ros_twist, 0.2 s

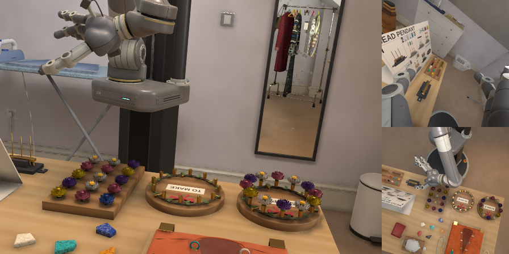R 499 130 347, 37 -85 -37, -72 -51 47, 135, tips 0 -81 176, 30 123 158, 0 77 179, -30 123 158. Camera 1175 916 453, -84 -47 -28, -50 86 8

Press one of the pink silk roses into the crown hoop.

twist: {linear: {x: -0.006, y: 0.019, z: -0.027}, angular: {x: 0.08, y: 0.63, z: 0.44}}
gripper: {position: 0.118}
thumb: {thumb_x: 0.000, thumb_y: 0.023, thumb_z: 0.000}
index: {index_x: 0.000, index_y: 0.000, index_z: 0.000}
middle: {middle_x: 0.000, middle_y: -0.040, middle_z: -0.001}
ring: {ring_x: 0.000, ring_y: 0.000, ring_z: 0.000}
